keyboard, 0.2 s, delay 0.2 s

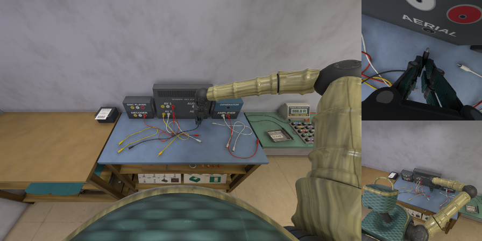R 124 616 598, 0 99 12, 100 0 0, 11. Base. Head 0 46. Camera 682, 0 72 70, 100 0 0

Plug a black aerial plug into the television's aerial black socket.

> a6 r1 w12 x11
